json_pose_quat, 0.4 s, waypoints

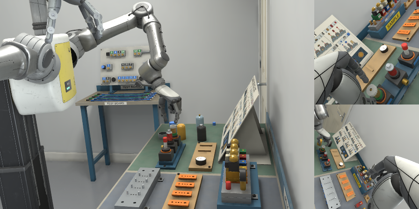R 264 -419 523, 0 0 -100, 94 34 0, 104, tips 9 -10 133, 25 112 135, 7 113 135, -11 113 131. L 514 63 137, -2 0 -100, -80 60 1, 21, tips 14 -25 134, 16 -77 135, 7 -47 80, -11 -43 71. Base. Camera 465 -1282 535, 0 97 -24, 100 -2 -8
{"right": {"position": [0.264, -0.419, 0.523], "rotation": [0.001, -0.573, -0.819, 0.001], "gripper": 0.104, "thumb": [0.009, -0.010, 0.133], "index": [0.025, 0.112, 0.135], "middle": [0.007, 0.113, 0.135], "ring": [-0.011, 0.113, 0.131]}, "left": {"position": [0.514, 0.063, 0.137], "rotation": [0.008, 0.445, -0.895, -0.001], "gripper": 0.021, "thumb": [0.014, -0.025, 0.134], "index": [0.016, -0.077, 0.135], "middle": [0.007, -0.047, 0.080], "ring": [-0.011, -0.043, 0.071]}, "base": [0.000, 0.000, 0.000]}

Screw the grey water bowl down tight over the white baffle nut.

{"right": {"position": [0.264, -0.423, 0.522]}, "left": {"position": [0.514, 0.060, 0.137], "rotation": [0.004, 0.780, -0.626, 0.005], "thumb": [0.014, -0.024, 0.134], "index": [0.017, -0.077, 0.135], "middle": [0.007, -0.047, 0.079]}, "base": [0.000, 0.000, 0.001]}
